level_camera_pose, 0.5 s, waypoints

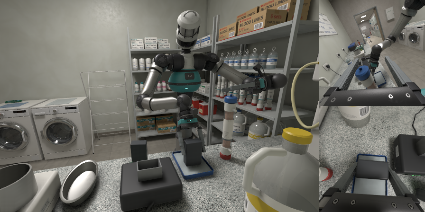R 134 352 549, 11 82 -56, -98 0 -19, 80. L 313 110 663, -99 12 -4, -1 28 96, 80. Camera 435, -1 26 96, 100 3 0
R534588387511582444402500481080 L578528416401512496499528596080

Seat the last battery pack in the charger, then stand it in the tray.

R530572398510582444402500482080
